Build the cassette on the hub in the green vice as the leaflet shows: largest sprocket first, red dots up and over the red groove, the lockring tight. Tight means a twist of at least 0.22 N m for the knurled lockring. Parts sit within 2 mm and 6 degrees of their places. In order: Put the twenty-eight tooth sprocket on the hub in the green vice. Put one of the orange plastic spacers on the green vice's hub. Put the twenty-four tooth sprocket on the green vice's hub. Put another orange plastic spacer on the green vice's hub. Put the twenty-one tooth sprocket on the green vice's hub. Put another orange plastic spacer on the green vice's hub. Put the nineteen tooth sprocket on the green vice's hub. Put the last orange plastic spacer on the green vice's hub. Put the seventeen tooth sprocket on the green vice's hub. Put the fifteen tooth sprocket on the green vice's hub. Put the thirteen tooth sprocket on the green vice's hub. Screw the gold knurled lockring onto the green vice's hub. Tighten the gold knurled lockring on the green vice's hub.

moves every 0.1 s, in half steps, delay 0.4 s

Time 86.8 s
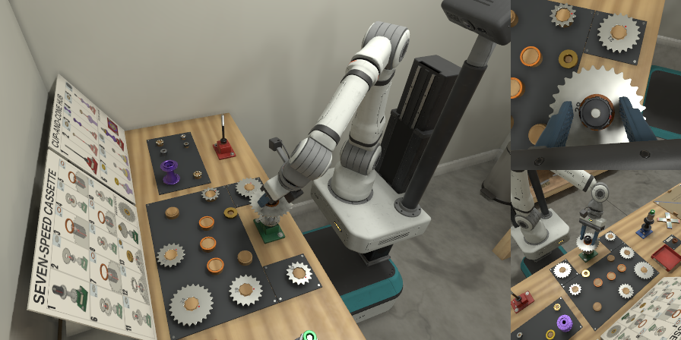C541 R512660406469588536576500565054e580574456

R475440468502484504500
R455442442503478506509
R438466422503474506500
R431490414503472506525
R429510410503472506500
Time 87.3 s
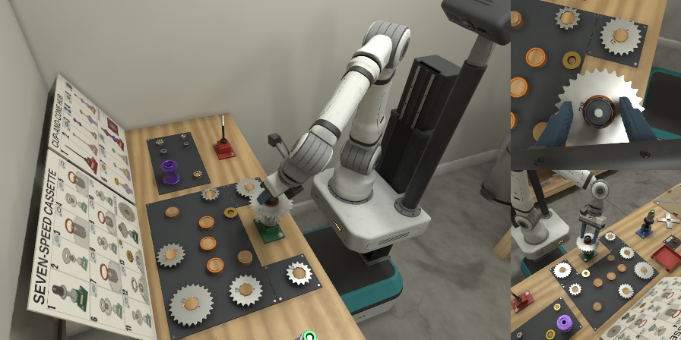C541 R510653404467588534573501569054e580574457

R429522410503472508524
R431532412503472508500
R433538412501472508522
R433544414501472508500
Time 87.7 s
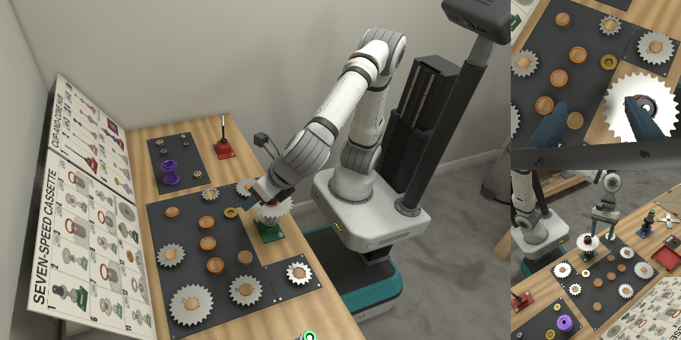C541 R497647388457585530559501581075e572578445

R435548416501472508500
R439554420503472508500
R442558425503474506500
R450556433501476506500
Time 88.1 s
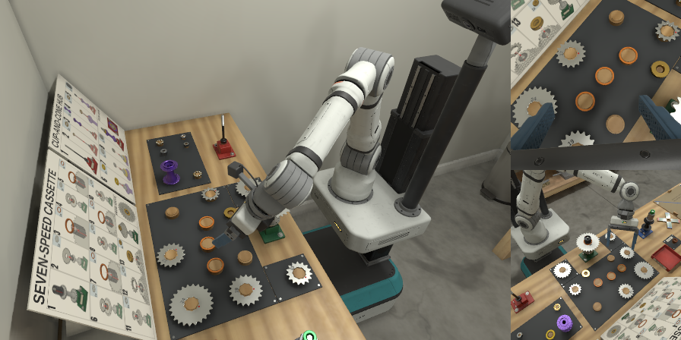C541 R483654370448583522542501591108e563586431

R457552444501478506500
R469546459501482506500
R478540472500486504500
R487530485
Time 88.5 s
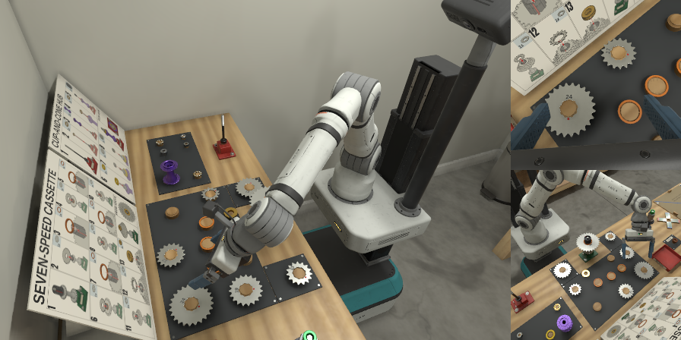C541 R471665354441580514524500597110e555596419

R495522494500496502500
hold
R500504498
R500498500
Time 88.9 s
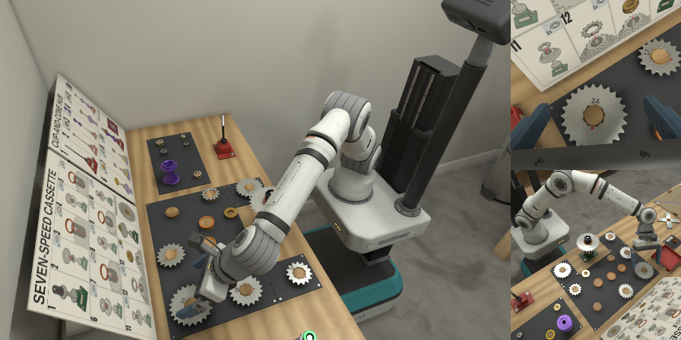C541 R465674346438578508512500599110e551601415

hold
hold
hold
R500512500
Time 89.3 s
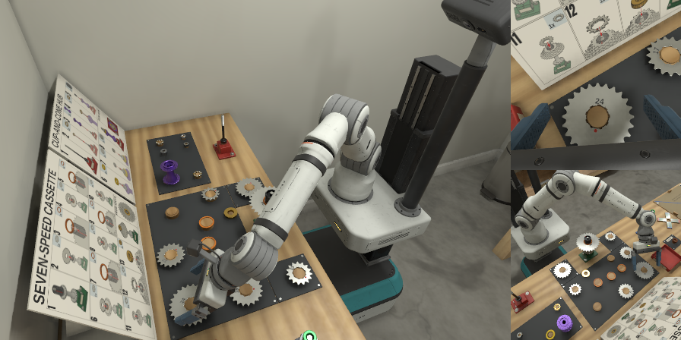C541 R464677345437577507511500599110e551601414

R502526500
R502532500
R500528500
R500524500
R500518500
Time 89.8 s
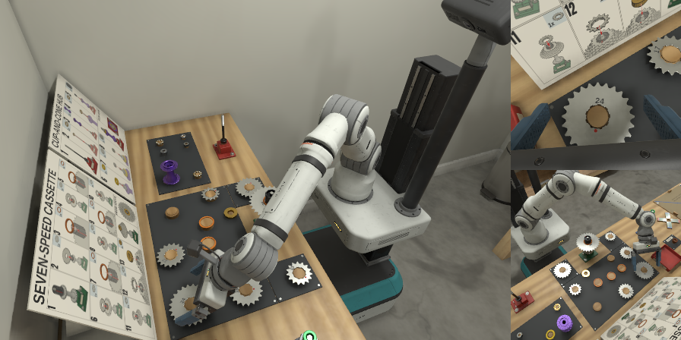C541 R465679345437577507511500599110e551602414

R500510500
R500506500
hold
hold
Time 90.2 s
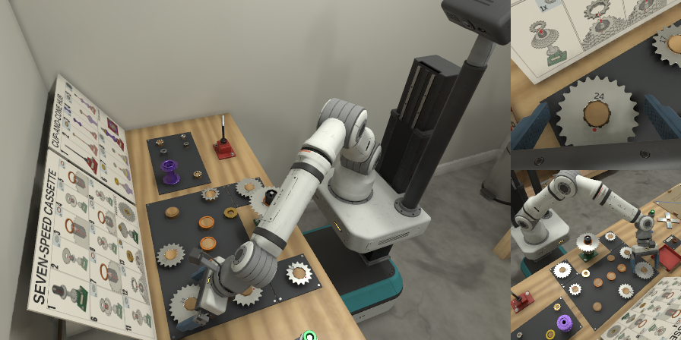C541 R465684345437577507511500599110e550603413

R500498500500500500478
hold
hold
hold
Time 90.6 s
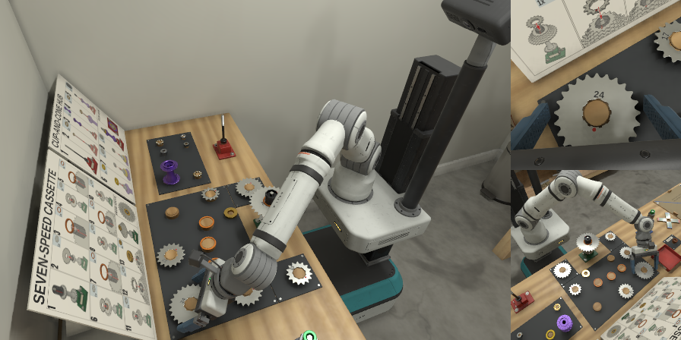C541 R465685345437577507511500599110e550604412

hold
R500494502
R502486502
R507466509500496500500
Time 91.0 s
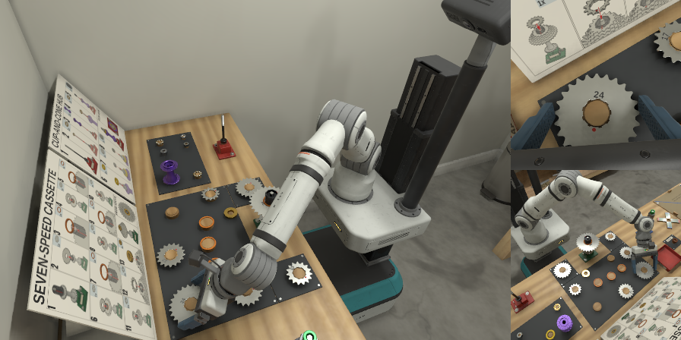C541 R465685345437577507511500599098e550604412

R513448515500490500500
R527432534500484500500
R540426550500478498500
R551428565500476498500
R554436571500476500500
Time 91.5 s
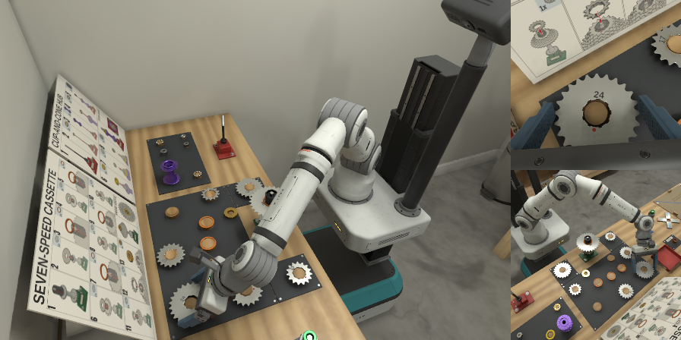C541 R465681346437577506509500600098e552600416

R558444573500476500500
R560446575500474500500
R562450578500474498500
R561456580500476498500
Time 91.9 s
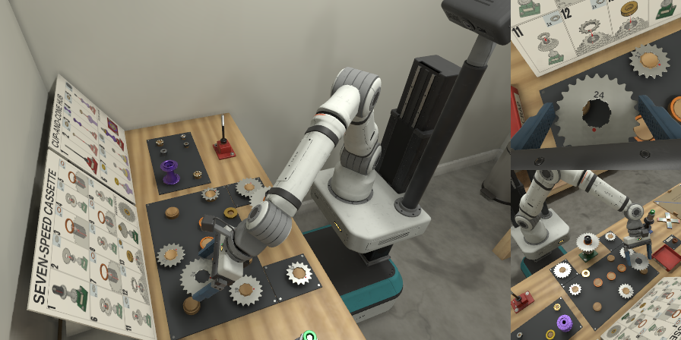C541 R474666357437578496493500600098e563585433

R563460580500476500500
R565464580502476500500
R565470580502476498500
R562478578500476498500
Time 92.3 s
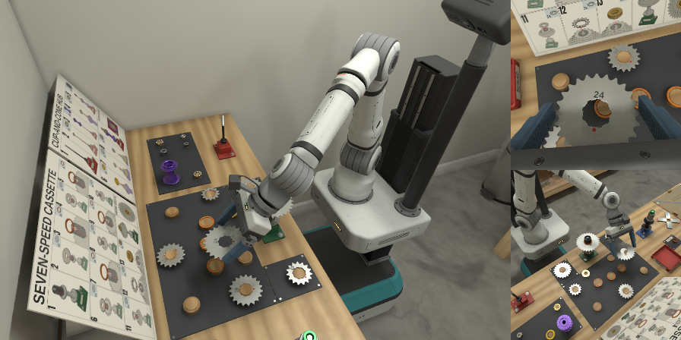C541 R487655373439577484475501597098e577575454

R556486573500478500500
R551494563500482500500
R540506548500486498500
R527516534500488498500
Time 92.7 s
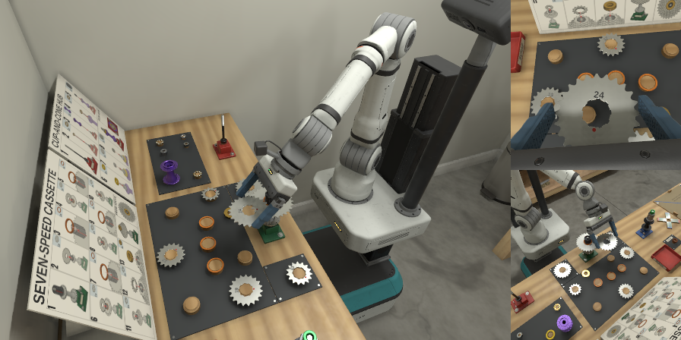C541 R500648390443577473458500591098e593572475

R514520521502492500500
R507518511502496500500
R502510502
hold
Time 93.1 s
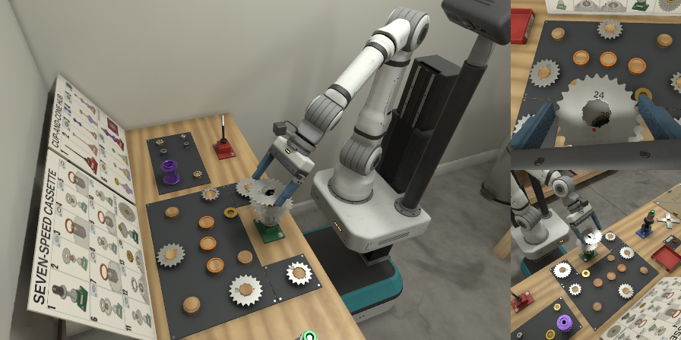C541 R510648402446577466447501585098e604574486

hold
hold
R500500500
R502502500
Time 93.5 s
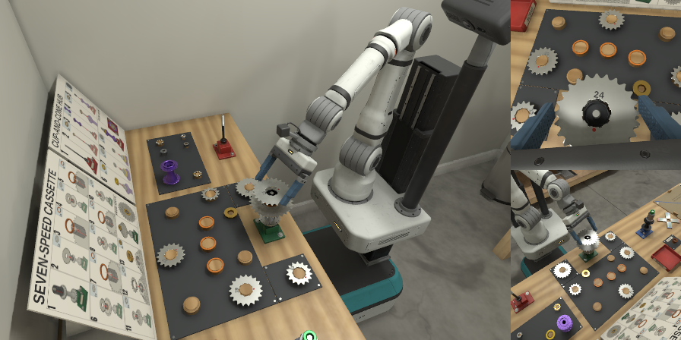C541 R511651404447578465445500583098e605574486

R502506500
R500506500
R500506500
R500504500
R500502500
R500504500
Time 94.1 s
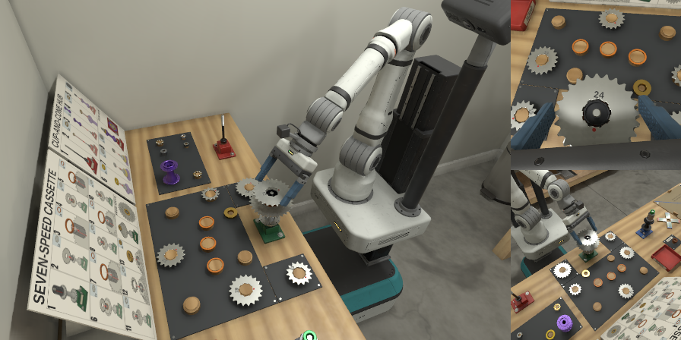C541 R511652404447578465445500583098e604574486

R500506500
R500508502
R500508502
R500510500
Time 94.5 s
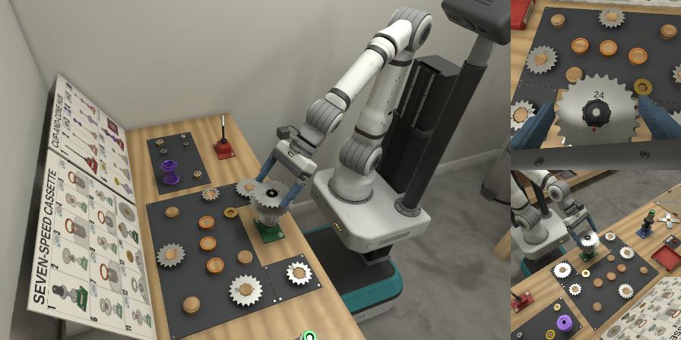C541 R511653404447578465445500583098e604574486

R500512500
R500510500
R500510500
R500510502
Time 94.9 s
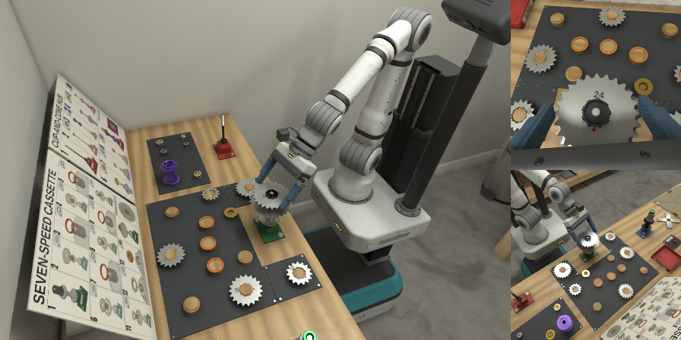C541 R511655404447578465445500583098e603573485

R500510500
R500508500
R500508500
R502506502
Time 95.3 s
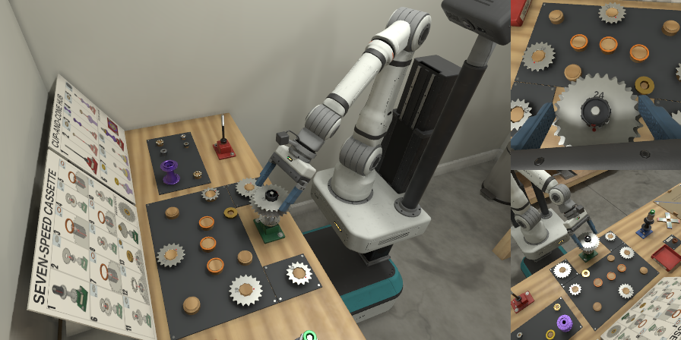C541 R511657404448578465445500583098e603573484

R500506502
hold
R500504500
hold
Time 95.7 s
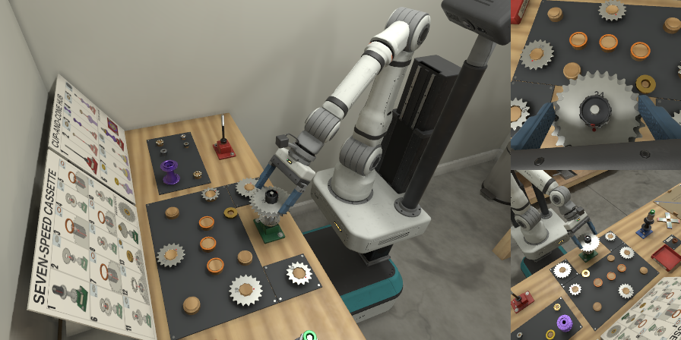C541 R511659404447578465445500583098e602573484

hold
R500502500500500500510
R500500500500500500512
hold
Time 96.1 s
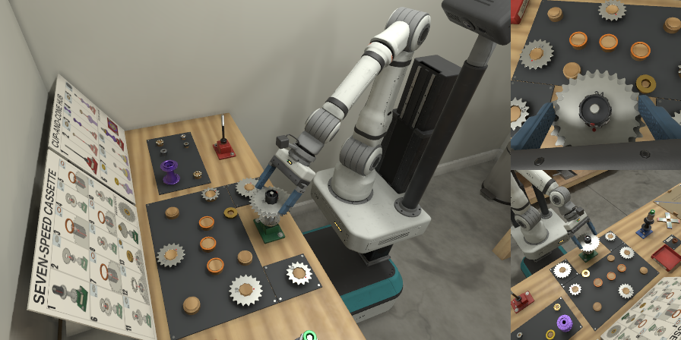C541 R511659404447577465445500583098e602573484

hold
hold
R498498502
R484484501500504498500
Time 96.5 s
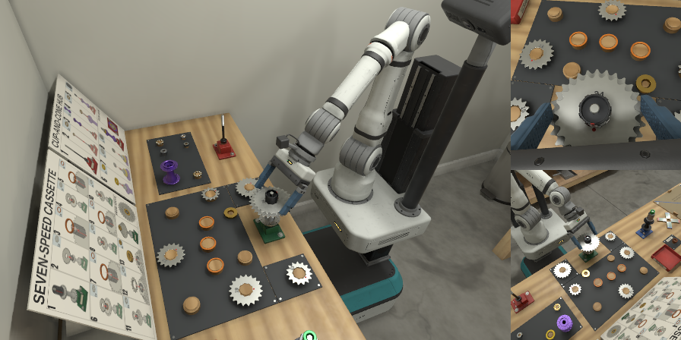C541 R511659404447577465445500583110e602573484

R462472501500510498492
R430478502502516498500
R405494504502522496467
R391512505500526496500
R391524505500528496464
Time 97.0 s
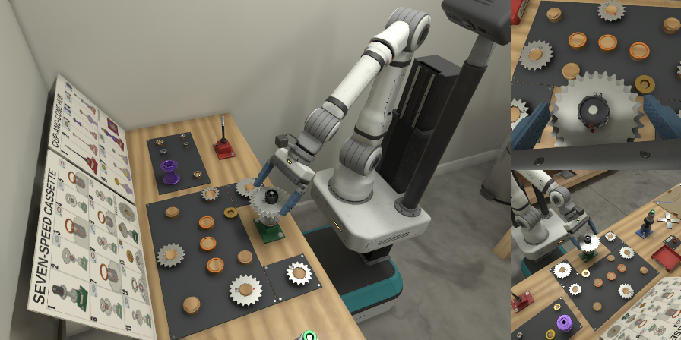C541 R509657404447578466446500584110e601573482

R395536505502526498500
R403546506502526498500
R421554505502524498500
R440556503502520498500
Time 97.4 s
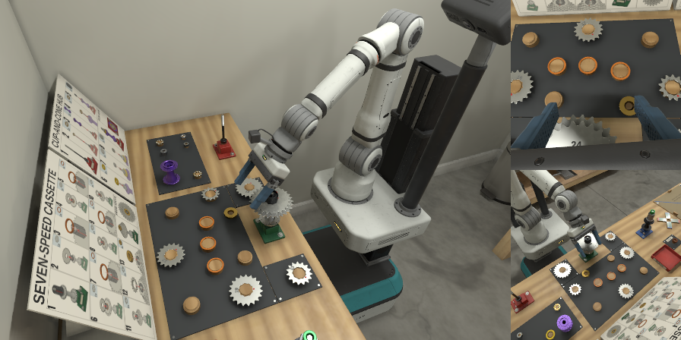C541 R487658405444580477463501593075e587572470

R460552503500516498500
R476546502500512500500
R490534501500508500500
R498522500
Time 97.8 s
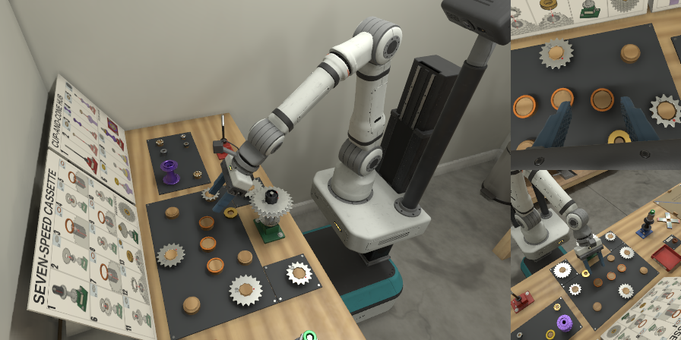C541 R471667406443581486477500597057e571575459

R500510500500502500500
hold
hold
hold
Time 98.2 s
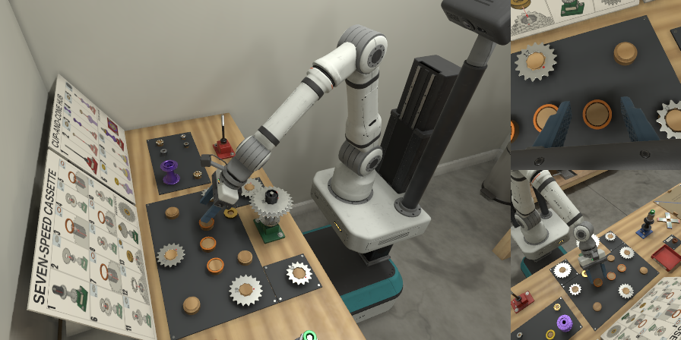C541 R466676406443582491485500599057e565577455

R500510500
R500522500
R500528500
R500526500
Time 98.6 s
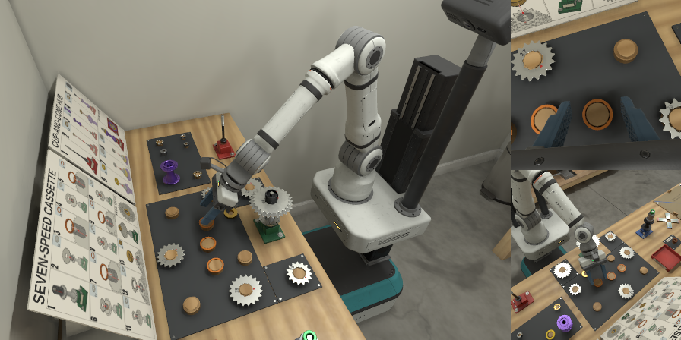C541 R466677406443582491485500599057e565577455

R500522500
R500518500
R500512500
R500506500
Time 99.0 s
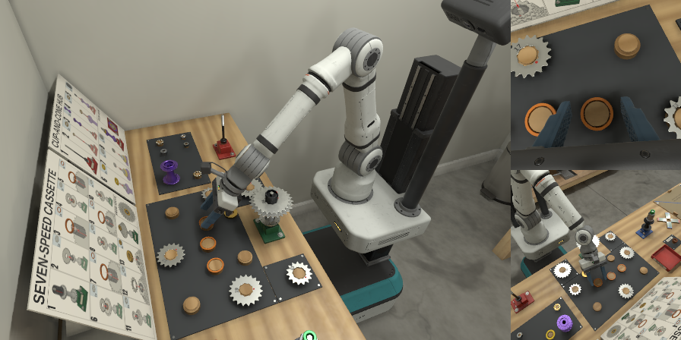C541 R466682406443582491485500599057e562578453

hold
hold
R500500500500500500475
hold
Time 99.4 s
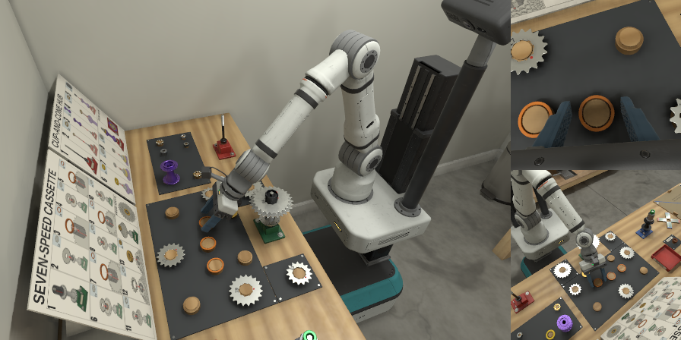C541 R466684406443582491485500599057e561579452

hold
hold
hold
hold
hold
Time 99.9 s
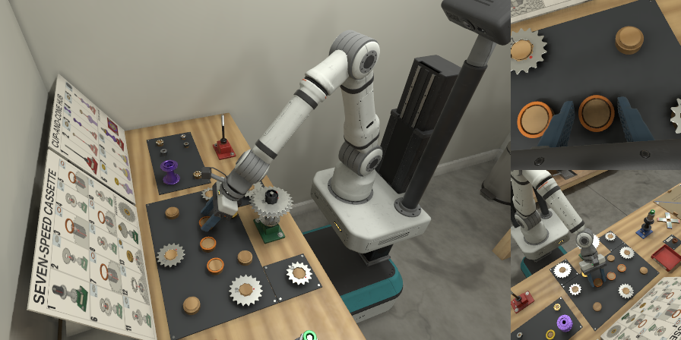C541 R466685406443582491485500599042e561579452

R500494500
R502486500
R504466500500498500500
R508444501500494500500
R518420500500490500500
R532406499500486500500
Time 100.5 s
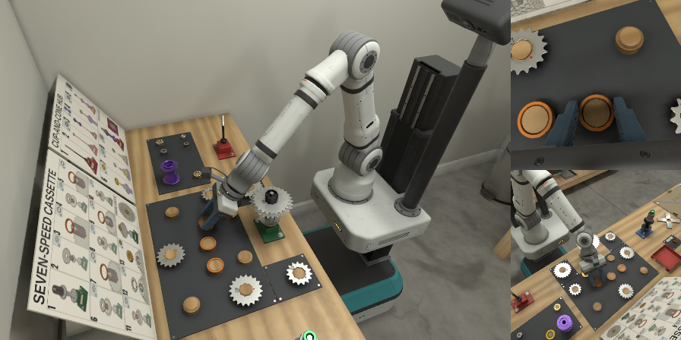C541 R466684406443582491485500599041e561579453

R550404498500484500500
R564412498500484500500
R579424497500484500500
R589436496500484500500
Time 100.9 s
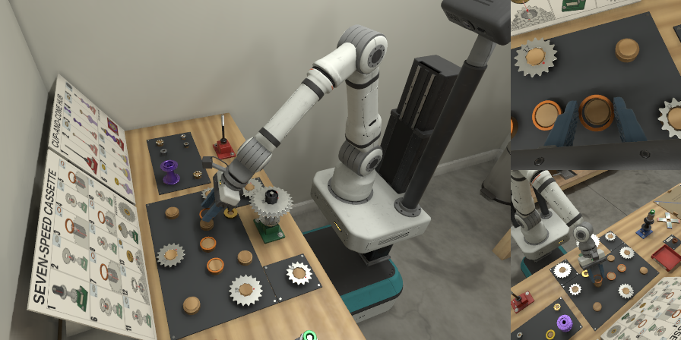C541 R469671406444582488480500598041e571575459

R597450496500484498500
R599464496500484498500
R591480496500486498500
R581494497500488498500
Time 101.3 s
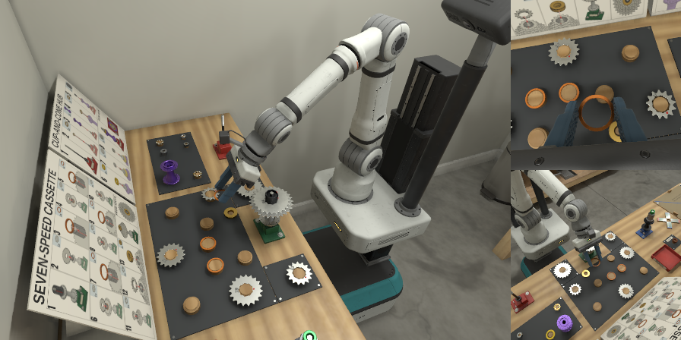C541 R483653405445581482469500595041e588572470

R562510497500490498500
R546520498500492500500
R526522498
R512520499
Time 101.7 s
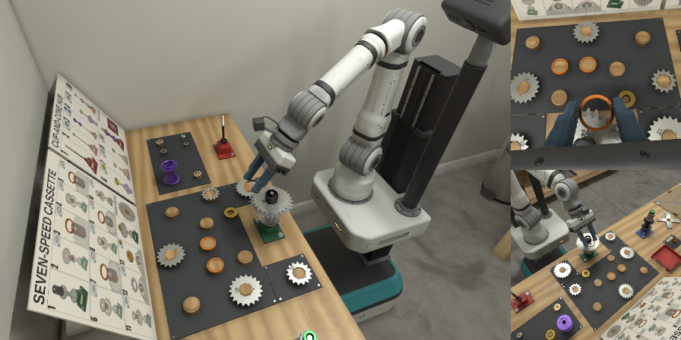C541 R503646404447581476459500591041e600573481

hold
hold
hold
R500500500
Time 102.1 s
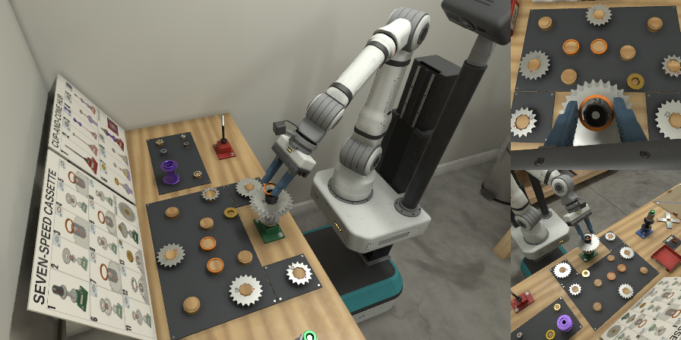C541 R511650404448581474455500589041e602573485

R500502500
R500506500
R500506500
R500506500
R500504500500498500500
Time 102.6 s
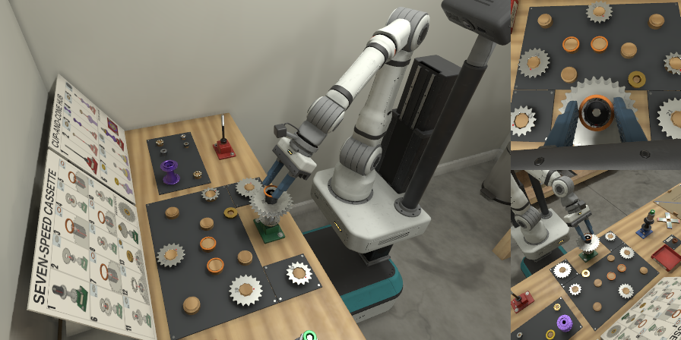C541 R511651404448582474455500589041e602573484

R500504500
R500504500
R500506500
R500508500
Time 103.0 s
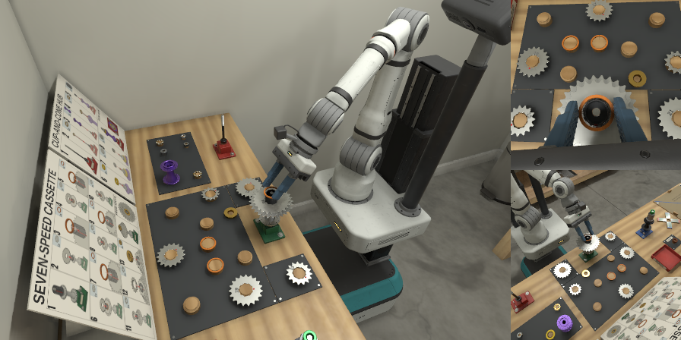C541 R511652404449582473454500589041e602573484

R500508500
R500510500
R500510500
R500510500
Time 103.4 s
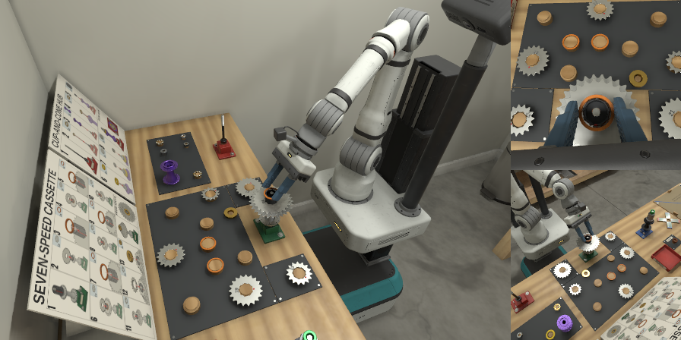C541 R511653404449581473454500589041e601573484

R500508500
R500510500
R500510502
R500510502
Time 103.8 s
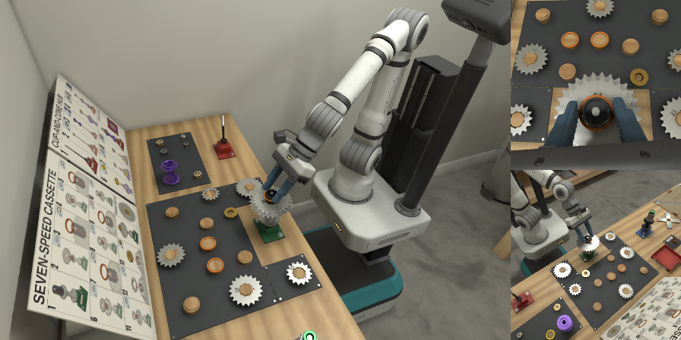C541 R511655404449582473454500589041e601573483

R500508500
R500508500
R500506500
hold
